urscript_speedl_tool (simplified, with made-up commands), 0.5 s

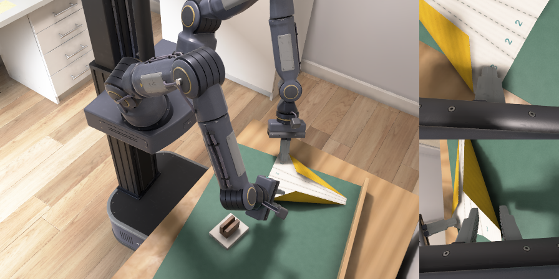R 207 974 672, 57 69 45, -30 68 -66, 30. L 251 1008 856, 0 90 -44, -100 0 -1, 0. Base. Camera 1039, 1 74 68, 100 -1 0

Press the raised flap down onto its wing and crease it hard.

right: speedl(in_tool([-0.009, 0.017, 0.022, 0.00, 0.00, 0.00]), a=5)
right: rq_move(185)
left: speedl(in_tool([-0.004, 0.001, 0.007, 0.00, 0.00, 0.00]), a=5)
left: rq_move(255)
set_base([0.000, 0.000, 0.000])
